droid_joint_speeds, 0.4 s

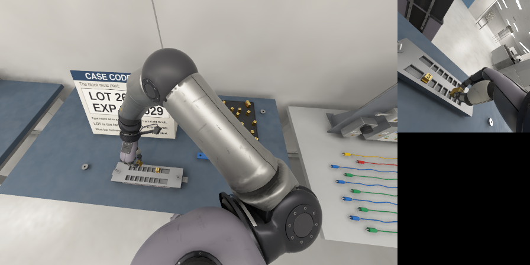R joints 124 -17 23 86 -150 55 47, 384 108 96, -1 0 -100, -75 66 1, 2, tips 13 30 105, 13 51 105, 6 37 55, -8 35 49. Torso joints 838. Base. Head -25 59. Camera 113 -28 645, 46 -21 -86, -42 -91 0

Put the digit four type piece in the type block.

[-0.18, -0.09, 0.06, -0.28, -0.25, 0.16, 0.01, 1.00, 0.000, 0.000, 0.000, 0.000, 0.000, 0.000, 0.000, 0.000, 0.000, 0.000, 0.000, 0.000, -0.001, 0.000, 0.000, 0.000, 0.00, 0.00]
